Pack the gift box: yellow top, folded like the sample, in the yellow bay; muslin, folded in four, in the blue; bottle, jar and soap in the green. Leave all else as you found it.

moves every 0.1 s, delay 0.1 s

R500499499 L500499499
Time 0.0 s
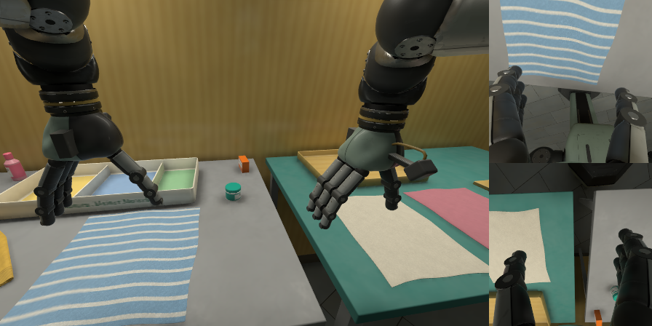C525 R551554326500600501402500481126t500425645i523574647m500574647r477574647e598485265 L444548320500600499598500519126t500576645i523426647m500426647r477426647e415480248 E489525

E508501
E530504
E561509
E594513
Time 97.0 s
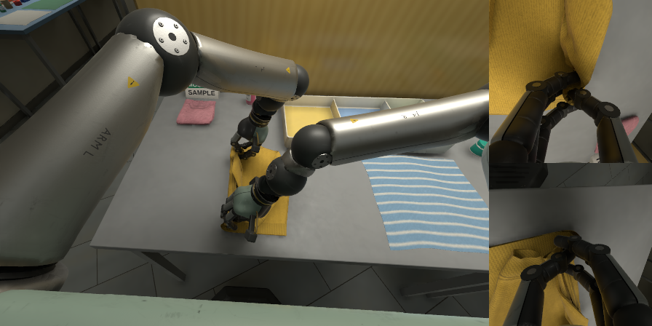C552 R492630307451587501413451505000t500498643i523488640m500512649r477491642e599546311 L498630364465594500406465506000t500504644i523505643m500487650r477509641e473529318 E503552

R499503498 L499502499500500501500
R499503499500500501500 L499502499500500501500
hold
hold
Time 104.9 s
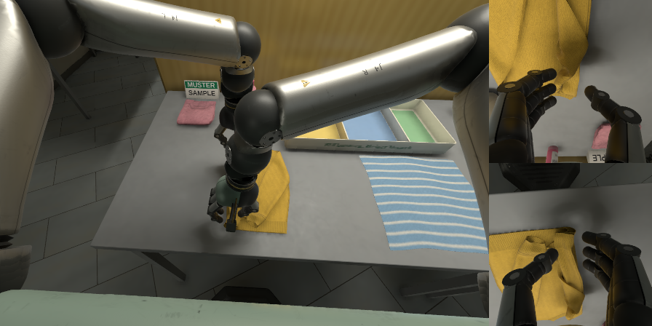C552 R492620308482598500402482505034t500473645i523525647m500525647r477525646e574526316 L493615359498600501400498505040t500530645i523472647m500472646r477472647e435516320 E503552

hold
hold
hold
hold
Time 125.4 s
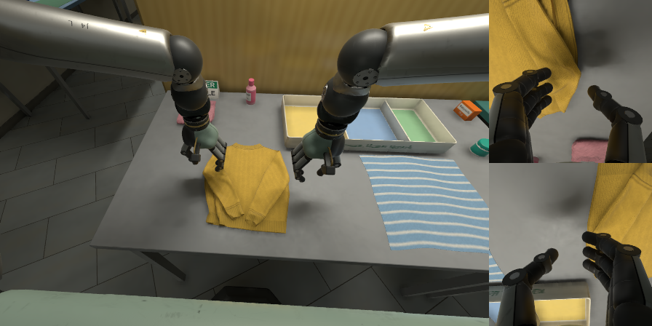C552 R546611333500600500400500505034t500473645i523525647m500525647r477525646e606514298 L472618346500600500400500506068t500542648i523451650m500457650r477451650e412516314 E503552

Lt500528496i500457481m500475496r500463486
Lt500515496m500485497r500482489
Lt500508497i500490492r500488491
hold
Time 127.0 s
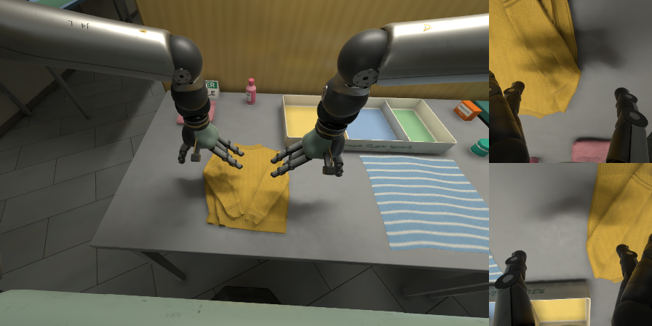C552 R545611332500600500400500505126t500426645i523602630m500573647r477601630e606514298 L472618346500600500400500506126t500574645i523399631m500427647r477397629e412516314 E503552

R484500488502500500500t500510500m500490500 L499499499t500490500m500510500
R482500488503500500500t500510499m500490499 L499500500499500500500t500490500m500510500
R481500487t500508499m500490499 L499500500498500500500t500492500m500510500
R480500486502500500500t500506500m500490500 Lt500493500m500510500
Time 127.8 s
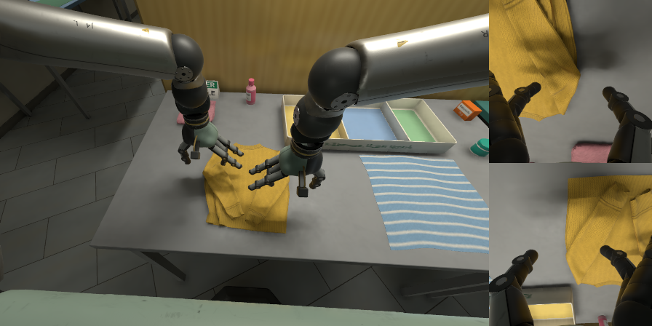C552 R528611321500600507400500506085t500444645i523602629m500547647r477603629e593511304 L472619346500600495400500506085t500556646i523399631m500453647r477397629e413517315 E503552

R471501481503500500500t500508500m500489500 L498500500498500500500t500492500m500512500
R470501481504500500500t500509500m500489500 L499500500498500500500t500492500m500512500
R469502483504500500500t500509500m500489500 L499499500498500500500t500491500m500512500
R467503488503500500500t500509500m500495500e461498509 L499499499498500500500t500491500m500505500
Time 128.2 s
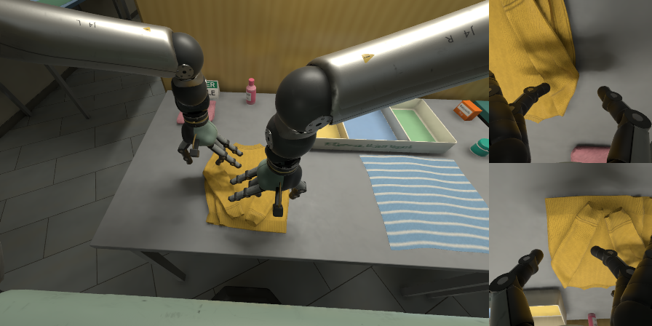C552 R515612314501599513400500506063t500453645i523602629m500534647r477603629e579510309 L471619346500600492400500506063t500547646i523399631m500466647r477397629e413517315 E503552

R466505493503500500500t500509500m500495500e461500508 L499500499498500500500t500491499m500505499
R465506496503500500500t500509500m500496500e460502506 L499500500498500500500t500491499m500504499
R466506497503500501500t500511500 L499500500498500500500t500490500m500503500
R468505498503500501500t500508500m500499500 L500499500498500500500t500489500
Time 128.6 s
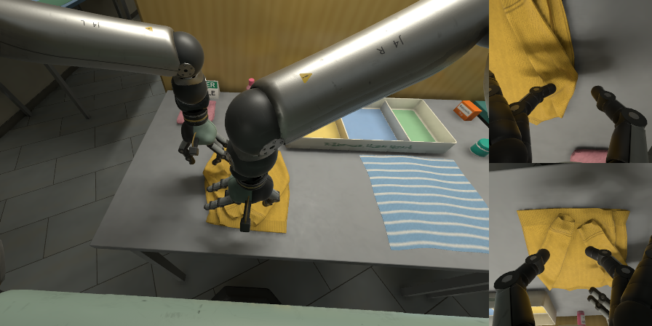C552 R500615311501599517400500506047t500463645i523602629m500527647r477603629e561510311 L471619347500599488400501506047t500537645i523399631m500473646r477397629e414517316 E503552

R471505498502500500500t500506498i500498501m500489497r500499501 L501499499498500500500t500495499i500499499m500509498r500501501
R472505498502500500500t500502500i500500499m500499500r500500499 L501500499498500500500t500499500m500501500r500501500
R474505497502500501500t500504500i500501499 L500500499t500498500
R477504498502500501500 L500499499499500500500t500497500i500498498r500499499
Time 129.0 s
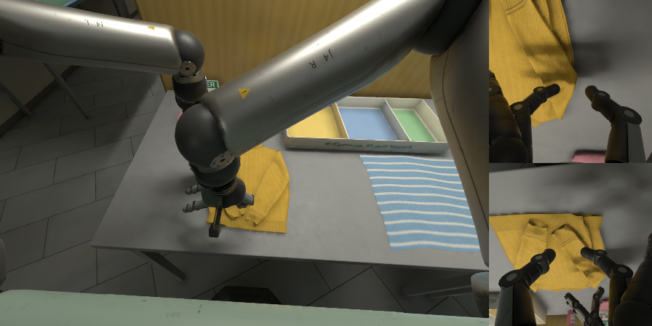C552 R487617311501598520400500506035t500469645i523601630m500522646r477601630e548513312 L471619347500599485400501506036t500531645i523399631m500477646r477399631e415518316 E503552

R479503498502500500500r500502498 L500499499498500500500r500498498
R481503498502500500500r500502498 Lm500499500
R482503498502499500500m500501500e481501496 L500499499499500501500i500497497r500496496
R484503499 L500499500r500497497
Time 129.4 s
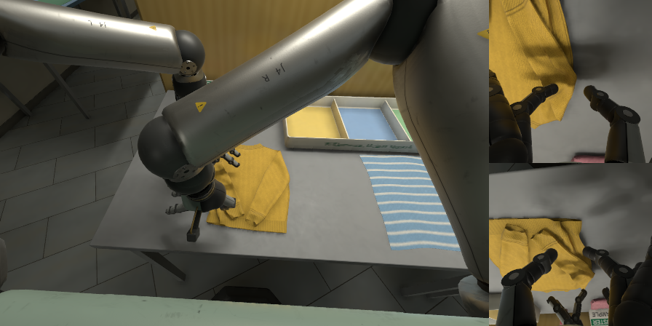C552 R478619311501597523400500506035t500472645i523603629m500525647r477598633e538514310 L470619347500599483400501506036t500528645i523400631m500475646r477401633e416518316 E503552

R491501499501500501500r500502498 Lr500497498
R497500498
Rr500505495 Lr500496496
Lr500498498
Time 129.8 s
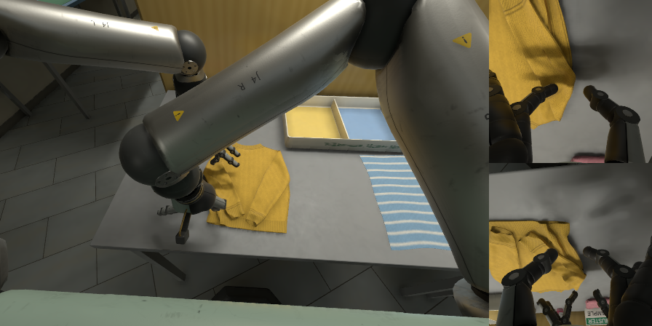C552 R474620311501597524400499506035t500472645i523603629m500526647r477597634e536515310 L470619347499599483400500506036t500528645i523399631m500474646r477399631e416518317 E503552

Rr500506495
hold
Rr500503497
Rr500502498
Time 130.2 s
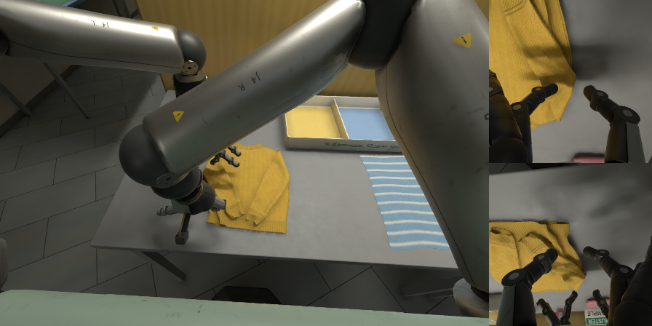C552 R474620311500597524400499506036t500472645i523603629m500526647r477601630e536515310 L470619347499599483400500506036t500528645i523399631m500474646r477398629e416518317 E503552

hold
hold
R502499499
R503499499 L502499498
hold
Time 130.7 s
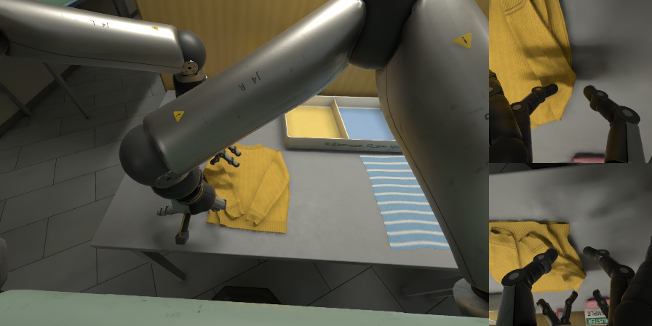C552 R474620311500597524400499506036t500472645i523603629m500526647r477602629e536515310 L470619347499599483400500506036t500528645i523399631m500474646r477398629e416518317 E503552

hold
hold
R500503499 L499503498500500498500
R499506499 L498507496499499497500
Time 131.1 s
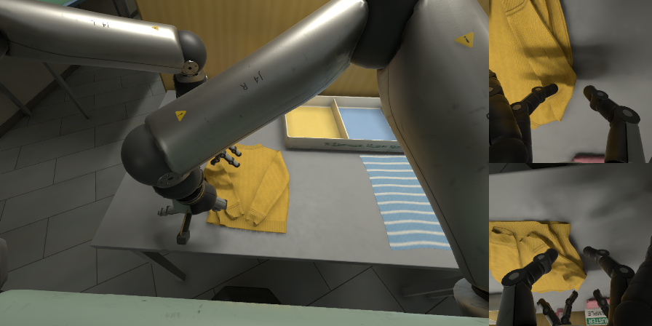C552 R475620311500597524400499506036t500472645i523603629m500526647r477602629e536515310 L471619347500599483400501506036t500528645i523399631m500474646r477398629e415519317 E503552

R498509500 L497509495499499496500
R498512500 L497511495500499495500
R499514499 L497514495500499496500
R499514499 L498514496500499497500
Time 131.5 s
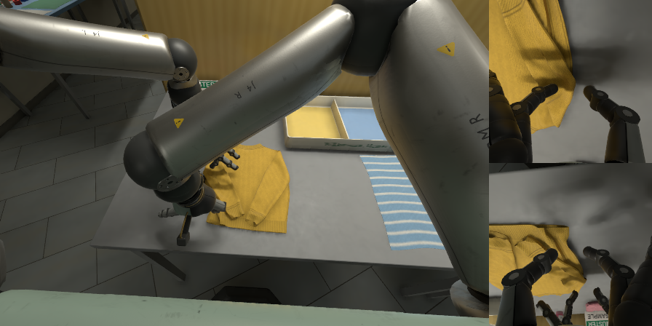C552 R474625311501597524400499506036t500472645i523603629m500526647r477602629e534519311 L469624345506598482400507504036t500528645i523399631m500474646r477398629e410523316 E503552

R500513499 L499514497
R501512499 L499513498
R500511499 L500512499
R500508499 L501509499
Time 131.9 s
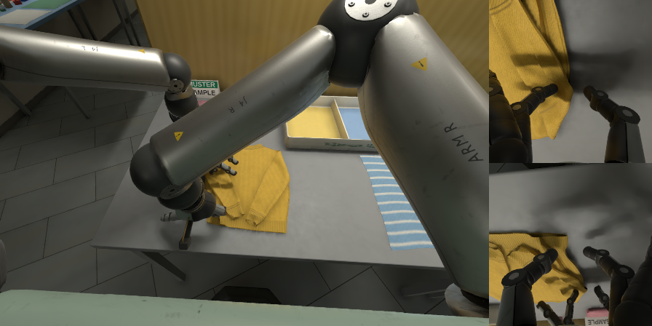C552 R473631311501597524400499506036t500472645i523603629m500526647r477602629e532523311 L468630344509598482400509503036t500528645i523399631m500474646r477398629e408527317 E503552

R501504499 L501505499
hold
hold
hold
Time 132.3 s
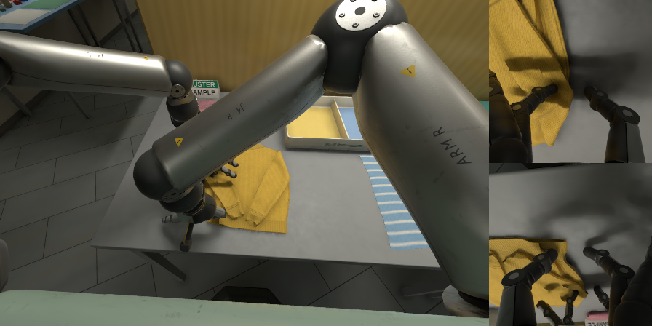C552 R473632311500597524400499506035t500473645i523603629m500526647r477602629e532523312 L468632344509598482400509503036t500528645i523399631m500474646r477398629e409528317 E503552

hold
R501500499
L501500498
R501500499
hold
R501500499 L501500499
R501501499
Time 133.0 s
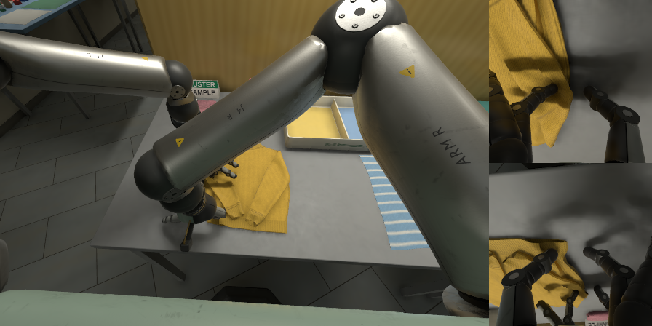C552 R473633311500597524400499506035t500473645i523603629m500526647r477602629e532524312 L469633344509598482400509503036t500528645i523399631m500474646r477398629e408528317 E503552

L500501499
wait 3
Rt500503500m500496500 L502500499t500497500i500498498m500503500
R502500499t500505500m500495500 L503500499t500496500m500505500
R503500499m500495500 L504500499
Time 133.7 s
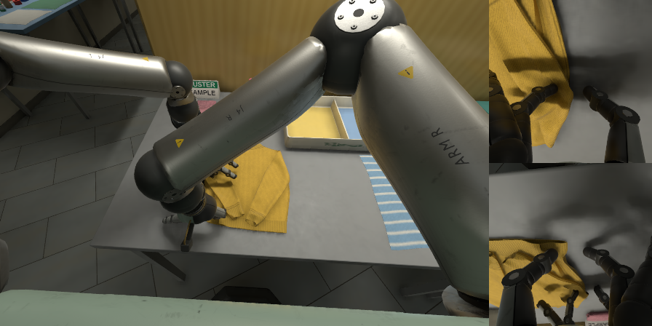C552 R473633311501597524400499506033t500474645i523603629m500524647r477602629e532524312 L469633344508598482400509503033t500527645i523400631m500475646r477398629e409528317 E503552

R504500500t500505500m500495500 Lt500496500m500505500
R504500500t500505500m500495500 L504499499t500496500m500505500
R503500499t500505500m500495500 L504499499m500505500
R503500499t500504500m500495500 L504499499t500496500m500505500
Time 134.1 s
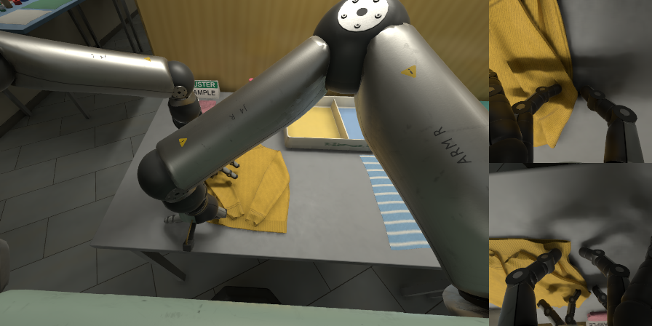C552 R475633311501597524400499506021t500479645i523603629m500518647r477602629e533524312 L470633344508598482400509503023t500522644i523400632m500481646r477398629e410528318 E503552

R504500499t500504500m500495500 L503499498t500496500m500505500
R504500498t500504500m500495500 L503499498m500505500
R504500498t500504501m500495500 L504499499t500496500m500505500
R503500499t500504501m500495500 L504499499t500496501m500505500
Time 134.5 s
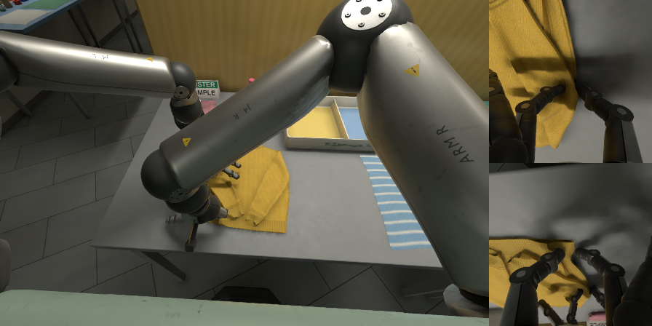C552 R476633311501597524400499505010t500484644i523603629m500513647r477602629e534524312 L471633344509598482400509503014t500518644i523400632m500487647r477398629e410529318 E503552

R503500499t500504501m500495500 L504499499m500505500
R504500499t500505500m500494500 L503500499t500496500m500505500
Rt500505500m500494500 L503500499t500495500m500505500
R503500499t500505500m500494500 Lt500495500m500505500
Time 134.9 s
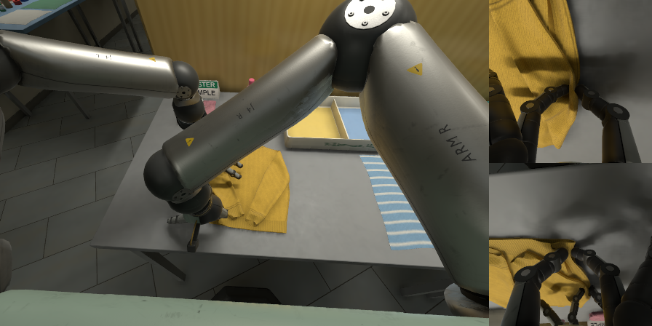C552 R477633311501597524400499506000t500489645i523603629m500507647r477602629e535523313 L472633344508598482400509503005t500514645i523400632m500492647r477398629e411529318 E503552

R502500499t500505500m500493499 L502500499t500495500m500505500
Rt500506500 Lt500494500m500506500
Rt500503499m500494498 Lt500493499m500506499
Rt500512494i500497503m500480490r500497502 Lt500492497m500511495
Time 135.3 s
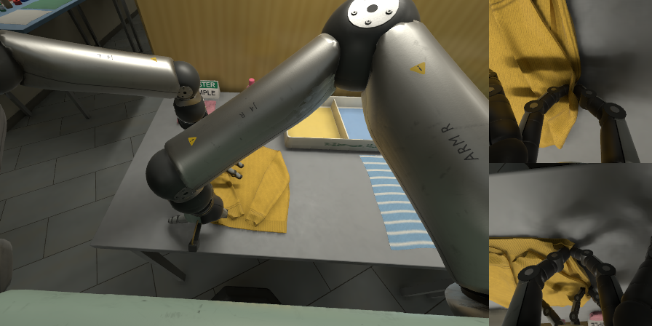C552 R477633311500597524400499506000t500491646i523603629m500506649r477602629e535523313 L473633344508598482400509503001t500512646i523400632m500494648r477398629e411529319 E503552

Rt500521488i500494505m500467479r500494505 Lt500482491i500501500m500526485r500505504
Rt500527484i500494505m500459471r500494505 Lt500473485i500503503m500537474r500506505
Rt500525485i500494505r500494505 Lt500472484i500506504m500539472r500506505
Rt500521488i500494505m500464475r500494505 Li500505504r500506505
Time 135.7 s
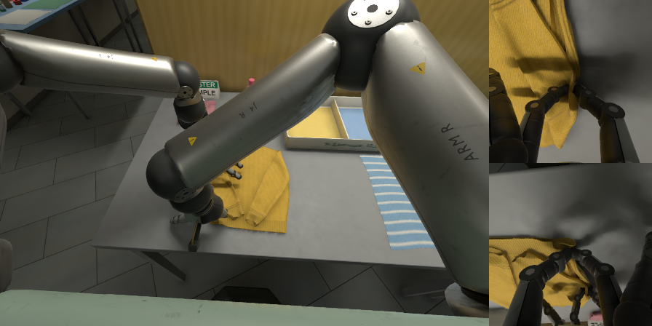C552 R477633311500597524400499506000t500495644i523598633m500504648r477597634e535523313 L473633344509598482400509503000t500512646i523404635m500494648r477402633e411529318 E503552

Rt500522487i500493505m500463473r500493505 Li500506504r500506505
R500500499t500523486i500493505m500461471r500493504 L500500499i500507504r500507505
R500498498i500494504r500494504 L500498499500501501500i500505503r500507504
R499497496i500494503r500493504 L501496499500501502500i500506503
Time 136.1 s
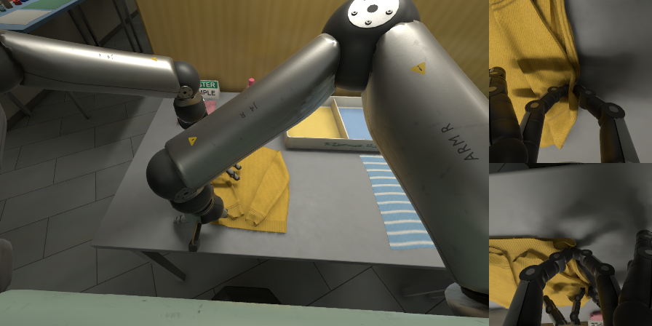C552 R477633311500597524400499506000t500495644i523590639m500505648r477588640e535523313 L473633344508598482400509504000t500512646i523412640m500494648r477409639e412528318 E503552

R499495495t500521488m500463474r500493504 L502495499500500502500t500474486i500507504m500537475r500506503
R499494494t500515492i500495503m500471482 L503493499500500502500t500480490i500507504m500529483r500507504
R499493494t500510495i500493503m500478488r500496502 L502492499500501503500t500485493i500506503m500522489r500507504
R499493494i500494503r500497501 L502493500501501503500r500506503
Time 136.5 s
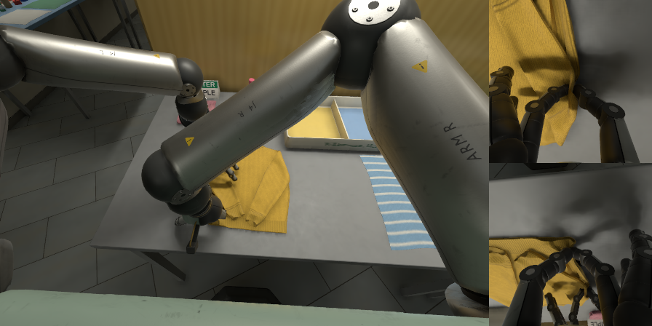C552 R477631309501597524400499505000t500495644i523584643m500505648r477582644e534522312 L473631344505598482400506504000t500512646i523419644m500494648r477417643e414527319 E503552

R499494495t500512495i500497501m500476487 L502494500501500503500
R498495496501499499500t500515493i500498501m500472484r500498501 L502494500500500503500i500502500
R499495496t500517491m500469481r500498501 L502495499500501502500r500502500
R500496497500500500500t500519489m500466477 L501496499r500501500
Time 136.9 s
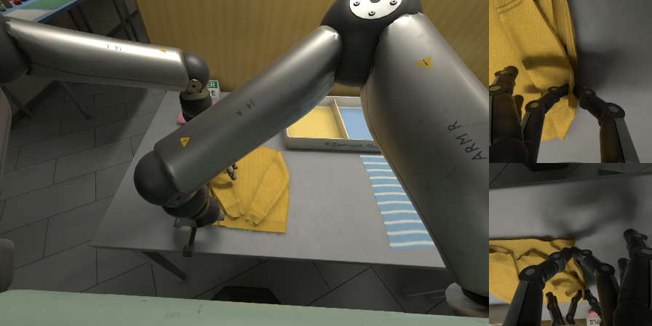C552 R476629307501597525400500505000t500494644i523579645m500505649r477579645e533521311 L473628344501598482400502505000t500512646i523423645m500494648r477422645e417525319 E503552

Rt500499501i500504498m500499498r500504498 L501498499500500501500
Rt500500501i500513493m500497497r500513493 Li500499500
Rt500502500i500515491m500493496r500515491
Rt500506497i500502499m500487493r500502499
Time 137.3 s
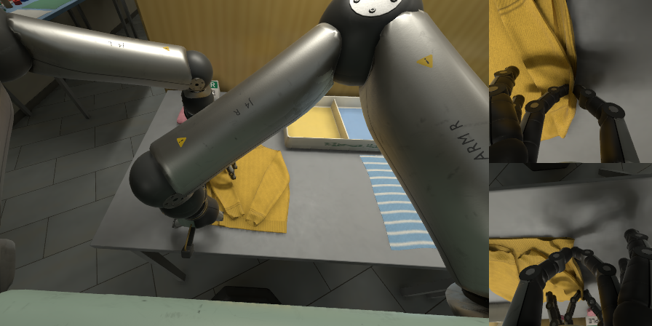C552 R475628307501597524400500505000t500494645i523586641m500507648r477586641e533521311 L473628344500598482400501505000t500512646i523422645m500494648r477423645e418525319 E503552

Rt500503498i500494504m500492496r500494503
Rt500501499i500498502m500495498r500498501
Rt500501499i500504497m500494497r500505497
Ri500506496r500507496
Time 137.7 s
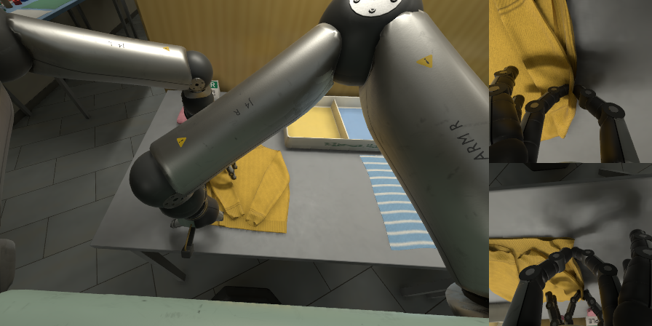C552 R476628307501597524400500505000t500494645i523586642m500507648r477586641e533521311 L474628344500598482400501505000t500512646i523422645m500494648r477423645e418525319 E503552

Rm500493497
Rm500494497
Rt500497500i500503498m500499498r500503498
R501499500t500486501i500507495m500512500r500507495
R501499501t500478501i500510492m500522500r500510492
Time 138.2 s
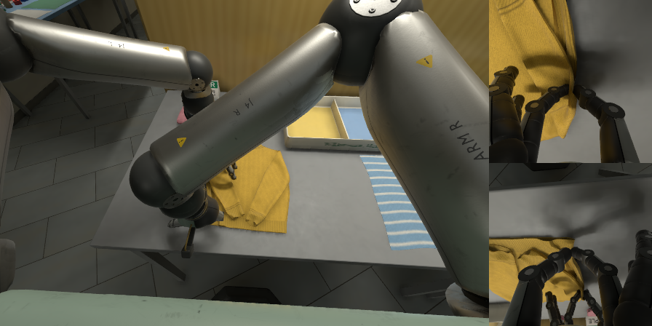C552 R476628307501597524400500505000t500492644i523592637m500508647r477593637e533521311 L474628344500598482400501505000t500512646i523422645m500494648r477423645e418525319 E503552

R501499502t500478500i500509493m500522500r500509493
R501499502
R501499502t500492499m500506499
R501499503
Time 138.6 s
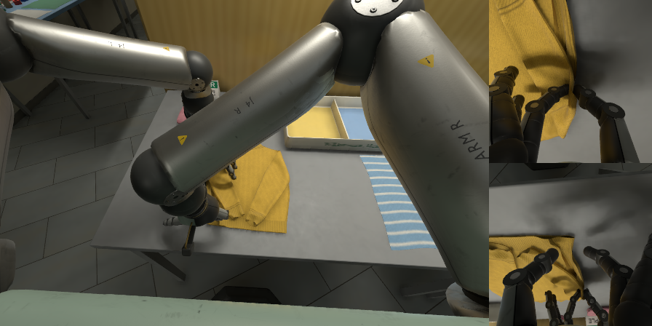C552 R476628308501597524400500505041t500470645i523602629m500529647r477603629e534521311 L474628344500598482400501505000t500512646i523422645m500494648r477423645e418525319 E503552

R501499503t500499500
R502499502
R502498502t500501500m500499500
R501498502
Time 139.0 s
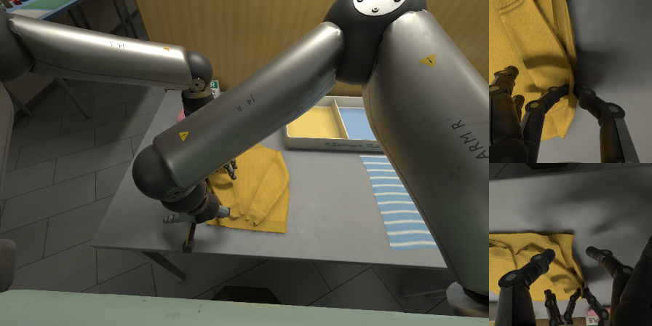C552 R476628309501597524400500505043t500469645i523603629m500530646r477603629e534520312 L474628344500598482400501506000t500512646i523422645m500494648r477423645e418525319 E503552

hold
hold
hold
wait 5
R501501499500501501500
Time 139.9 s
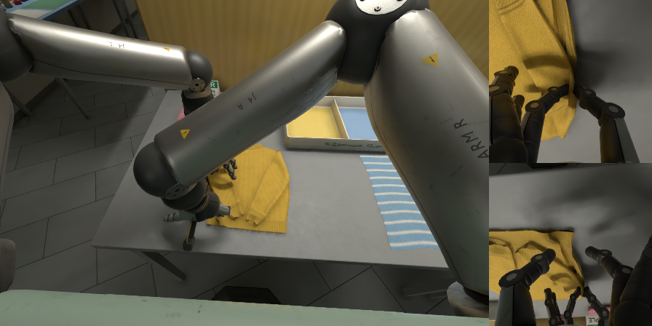C552 R476628310501597524400500505042t500469645i523603629m500529646r477603629e535520312 L474628344500598482400501505000t500512646i523422645m500494648r477423645e418525319 E503552

R501503499
R501505499
R500506498
R500507498
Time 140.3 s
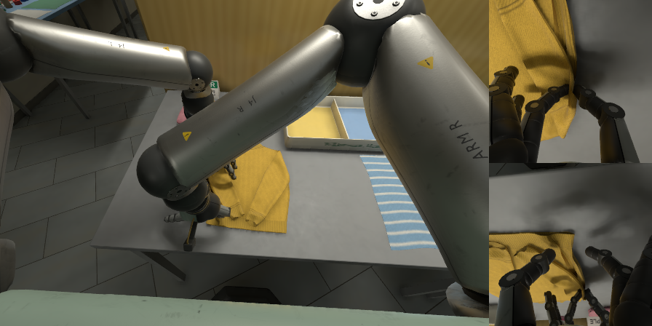C552 R476630310500597524400499506042t500469645i523603629m500529646r477603629e534522312 L473628344500598482400501505000t500512646i523422645m500494648r477423645e418525319 E503552

R500506498499500500500
R500505498
R500504499
hold
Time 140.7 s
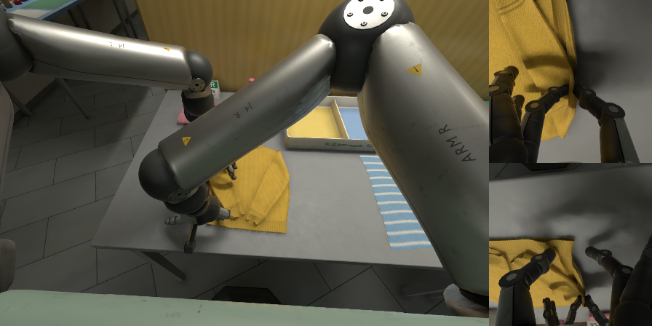C552 R475633310501597523400499506042t500469645i523603629m500529646r477603629e534524312 L474628344500598482400501505000t500512646i523422645m500494648r477423645e418525319 E503552

R501500499
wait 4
R501500499
hold
hold
R500500499
hold
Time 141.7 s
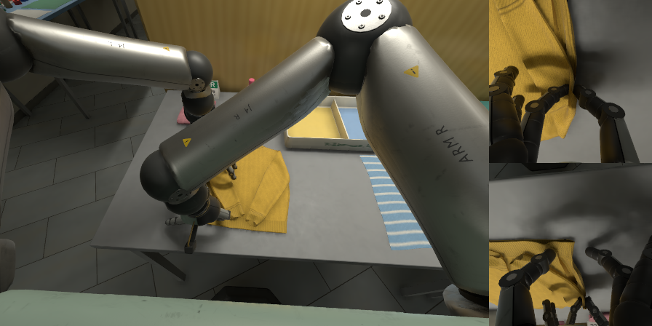C552 R475633310501597523400499506042t500469645i523603629m500529646r477603629e533524313 L474628344500598482400501506000t500512646i523422645m500494648r477423645e418525319 E503552

R501500499
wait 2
Rt500503500m500497500
R502500499t500504500m500495500
R503500499t500504500
